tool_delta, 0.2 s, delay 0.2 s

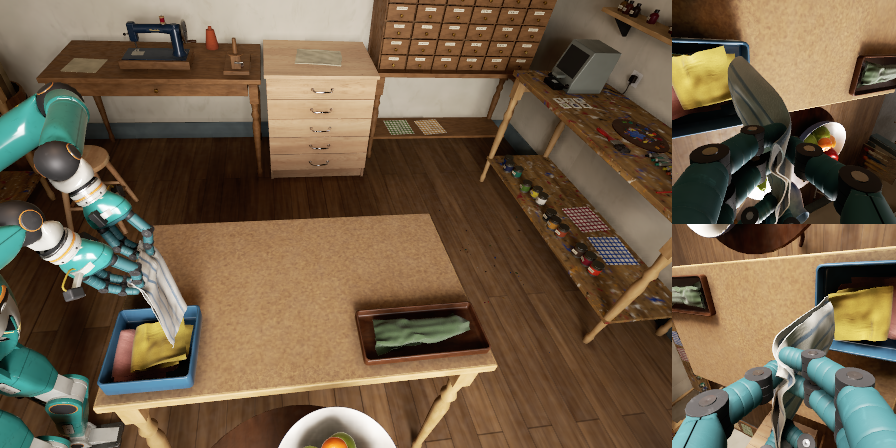R -356 654 486, 43 88 21, -88 46 -11, 0, tips 0 -6 146, 12 4 147, -12 5 147. L -363 651 572, 48 87 -11, 88 -47 12, 0, tips 0 6 146, 12 -6 147, -12 -4 148. Base. Camera 1000, 5 69 72, 100 -7 0

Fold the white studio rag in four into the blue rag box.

R502520505499500500500t500523487i500482490m500482491 L501480505501500500500t500476486i500519490m500521489
